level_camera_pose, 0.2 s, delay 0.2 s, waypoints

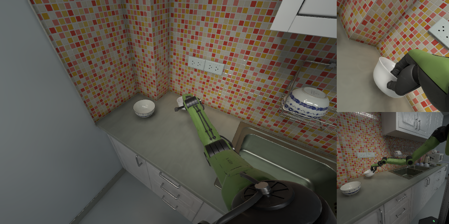R 118 598 702, 12 93 34, -9 -33 94, 0, tips 17 42 123, 22 55 125, 5 53 125, -12 56 121. Base. Head -29 43. Camera 702, 0 68 73, 100 0 0
R530650425512593534491467594000t500500500i500500500m500500500r500500500 B500500500 E500500

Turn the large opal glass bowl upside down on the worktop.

R527651423522587545467463587000t502530483i497477489m500490494r501495498 B500500501
